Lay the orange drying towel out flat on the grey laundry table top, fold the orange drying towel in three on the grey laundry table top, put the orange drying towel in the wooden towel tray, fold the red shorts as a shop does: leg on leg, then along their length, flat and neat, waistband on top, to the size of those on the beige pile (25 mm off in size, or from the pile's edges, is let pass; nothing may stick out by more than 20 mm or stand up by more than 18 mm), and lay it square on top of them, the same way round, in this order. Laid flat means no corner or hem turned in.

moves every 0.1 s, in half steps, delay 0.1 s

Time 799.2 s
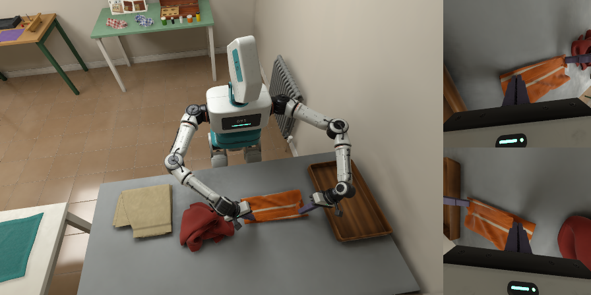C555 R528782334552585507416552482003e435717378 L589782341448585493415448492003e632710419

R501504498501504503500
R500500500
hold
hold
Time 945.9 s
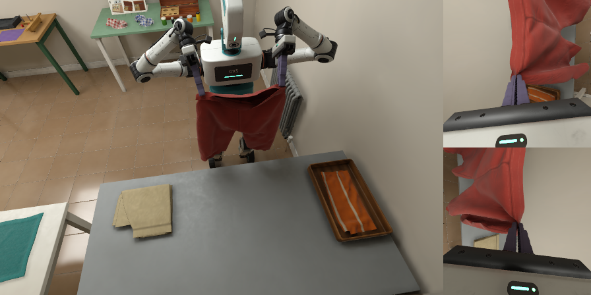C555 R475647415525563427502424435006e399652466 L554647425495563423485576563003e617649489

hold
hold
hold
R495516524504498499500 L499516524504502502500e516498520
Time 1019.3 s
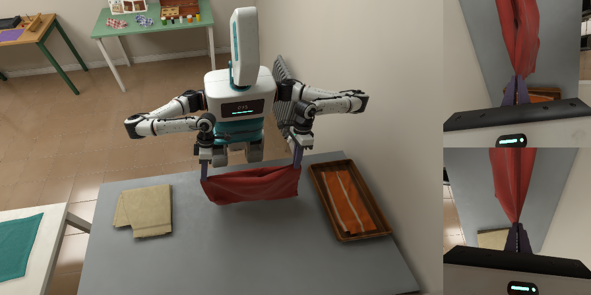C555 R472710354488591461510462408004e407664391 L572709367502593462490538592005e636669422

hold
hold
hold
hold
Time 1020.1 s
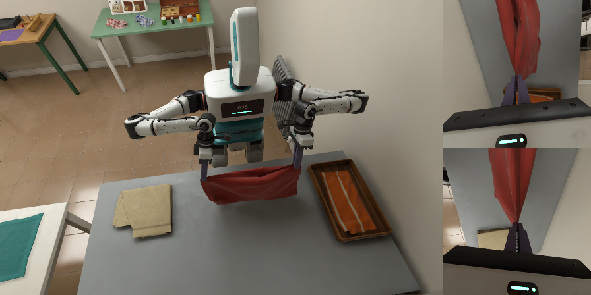C555 R472710354488591461510462408004e407664391 L572710367502593462490538592005e636669422

hold
hold
hold
hold
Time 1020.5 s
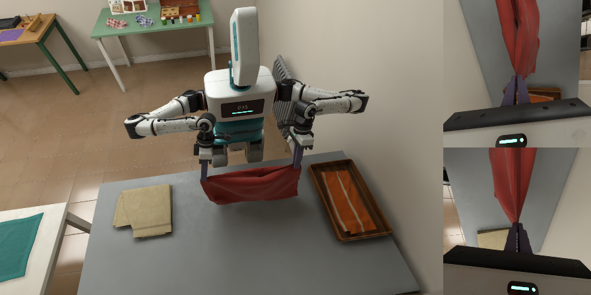C555 R472710354488591461510462408004e407664391 L572710367502593462490538592005e636669422

hold
hold
hold
hold
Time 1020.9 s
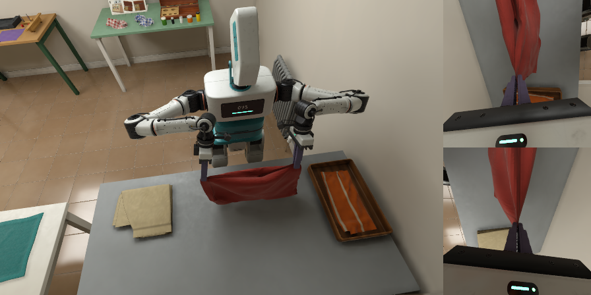C555 R472710354488591461510462408004e407664391 L572710367502593462490538592005e636669422

hold
hold
hold
hold
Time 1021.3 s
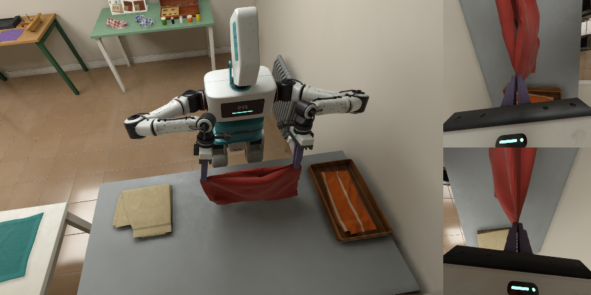C555 R472710354488591461510462408004e407664391 L572710367502593462490538592005e636669422

R492504519502498500500e488492513 L491504521504500501500
R485510538504498499500e475488525 L484510542506498501500
R482512546506498497500e472496527 L481512552506498501500
R482514544508498497500e475504523 L481512552506498501500
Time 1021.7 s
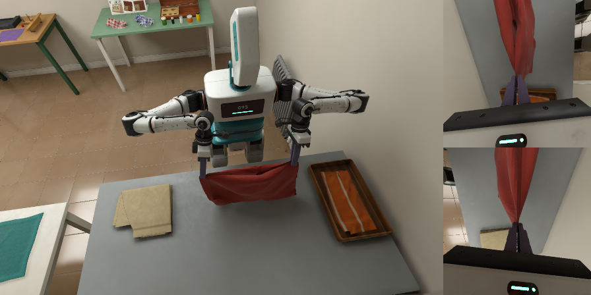C555 R469712360489593464510465407004e403663395 L569711374502594465489535593005e636668422

R484514542508496497500 L483514550506498501500
R484512544506496499500 L481514550508498501500
R482512546506498499500 L481512552508498501500
R482514544508498497500 L481512552508498501500
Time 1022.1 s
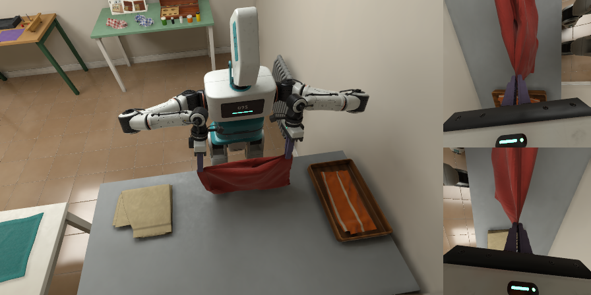C555 R466714369492594468512469406004e399665398 L566714384501595469488530594005e636668422

R484514542508496497500 L481514550508498501500
R487516537508496499500 L484516544506498501500
R501530508506496501500 L497530524506496501500
R517546476504494502500 L512546500506494501500
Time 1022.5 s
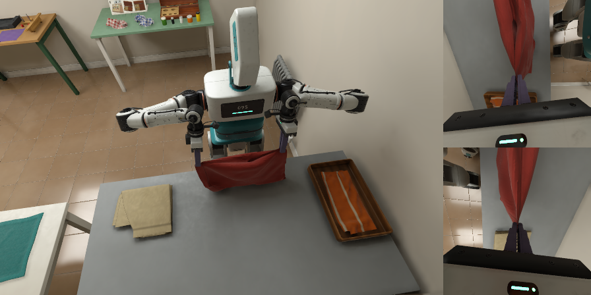C555 R463718377494596472514474405004e394667403 L562718394502596473486527595005e635667421

R525554461504494502500 L520554484504494501500
R525554459504494502500 L522554483504494501500e518530514
R525552461502494502500 L520552486504492501500e518526516
R525552461502492502500e526512471 L520552486502492500500e514528514
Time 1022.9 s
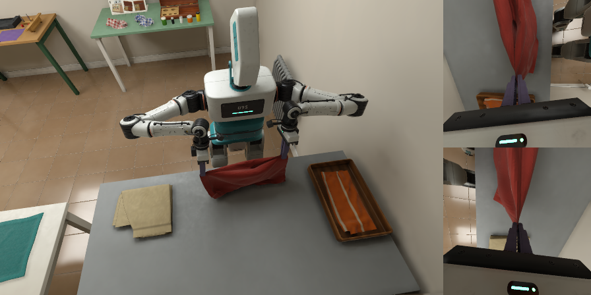C555 R468730369493597475519477405004e398671397 L567729391502597477481523596005e637673422

R525552459502492502500 L520552486502492500500e515530512
R525552459502494502500 L520552486502492500500e513530512
R527554461500494502500 L520554482502494500500e512526514
R529554459498494502500e534532470 L523554481500494500500
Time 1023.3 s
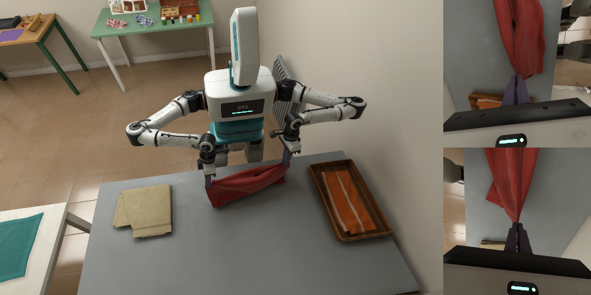C555 R474741360492597477524479405004e404675390 L571741388503598479475521595005e640680425

R532552458498492502500e532536472 L523552481500494500500
R532552458500492502500e538530473 L523552481500494500500
R530552457498494502500e535520476 L523552481498492500500
R529554459498494502500e535522478 L523552481498492500500
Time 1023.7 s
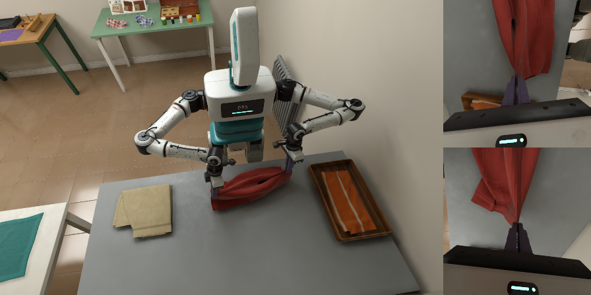C555 R482755349491597476530479407004e414682383 L576755383504598480470521593005e642686428

R531552460498494502500 L525552481500494500500
R531552460498494502500 L525552481500494500500
R529546461498494500500 L523546481500494500500
R525540465 L519540480
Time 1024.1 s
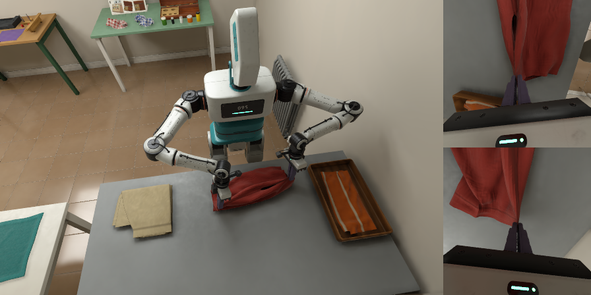C555 R487765342491596475534479408004e421687379 L581765379505598480466521592005e643690430

R525536465500496498500 L519538480498496500500
R526538467500494500500 L519538480498496500500
R524538467 L519536478500496500500
R524538467498496500500 L519538478500496500500
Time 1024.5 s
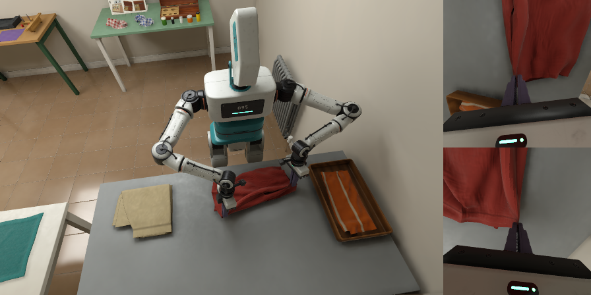C555 R493774334492596475537480409004e428691376 L585773375506598480463521591005e643693430

R524536467498494498500 L519538480500496500500
R524534471 L518536482500496500500
R515522480 L511520489
L504506497
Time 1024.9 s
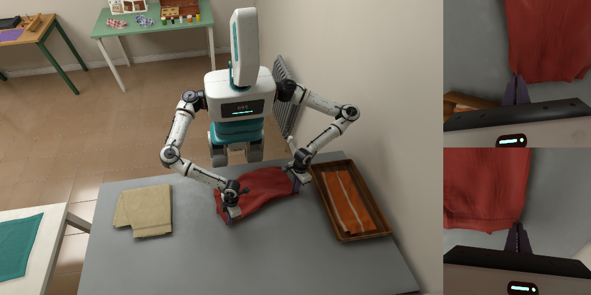C555 R498781327493596475539479410004e436696375 L589781371506598481461520590005e642696429

hold
hold
hold
R500506498 L500506498e500496498
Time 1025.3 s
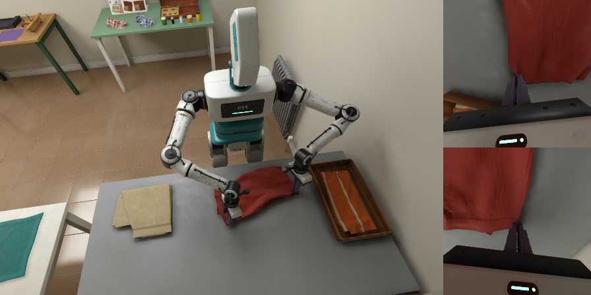C555 R498782327493596474539479411004e437697375 L589781371506598480461521590005e642697430

R501512496500498500508 L501512496498500500507e498500498
R500510498 L501510496e497500496
R500504500
hold
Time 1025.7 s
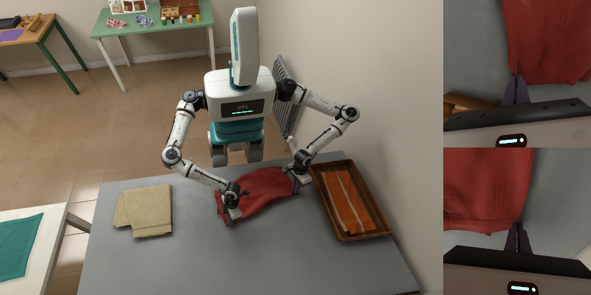C555 R498783327494596474540479411012e437698375 L589783370506598479461521589005e642696429

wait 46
R500500500500500500512 L500500500500500500511
hold
hold
hold
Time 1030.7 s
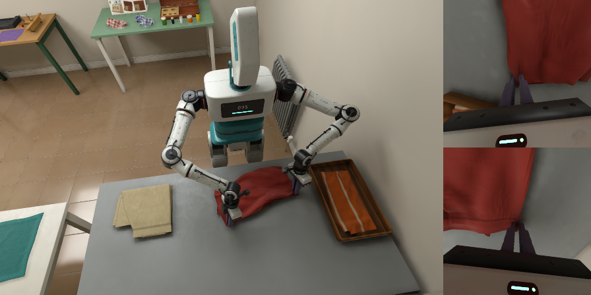C555 R498783327494596474540479411013e437698375 L589783370506598479461521589013e642696429

R500500500500500500511 L500500500500500500512
hold
R500496500 L500496500
R498474500 L500474500
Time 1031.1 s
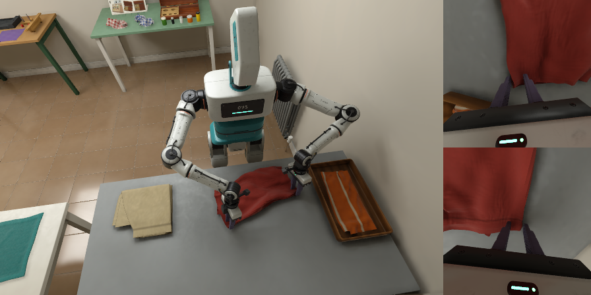C555 R498783327494596474540479411035e437698375 L589783370506598479461521589035e642696429

R496448501 L500450498
R494436501 L502438496
R491442507502502500504 L501440494502500502500
R481462536509510495500e467478508 L500452488503508506500
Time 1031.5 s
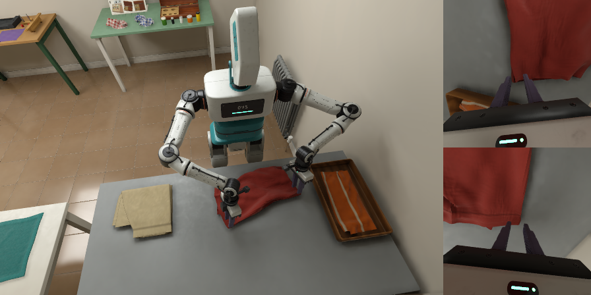C555 R497774327494596474540478411035e435693375 L590774370506598479461522589035e643693430

R469484569515516490508e448488515 L499466480505516509503
R461494582518518488500e434498524 L497470477505518511500
R463496584518520488504e434502528 L497472477505520511504
R463496586520520488500e433498532 L497472475505520511500
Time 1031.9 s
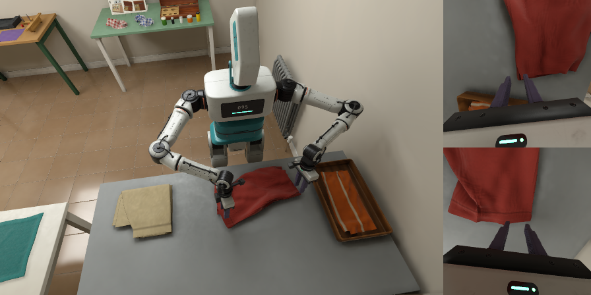C555 R491769339497598483530484406043e424690378 L589765366498598482468516593035e643690431

R463496584520518486504 L497472475505520511500
R463494584520518486500 L497470475505520511500
R466496580518518488500 L497474479505518511500
R480498548511512493500 L498484488503510506500
